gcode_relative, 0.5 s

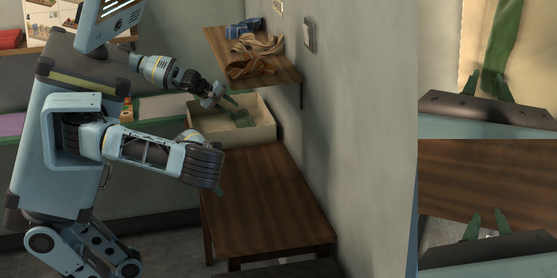R 400 -96 66, 44 19 -88, 39 -92 0, 33. L 548 473 77, 75 0 -67, -67 0 -75, 36. Base. Camera 252 -1578 994, 8 89 -45, 99 -13 -8

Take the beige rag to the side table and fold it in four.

T2 G91 G1 X-40.9 Y-11.9 Z35.6 A0.1 B2.5 C0.1 S36.3
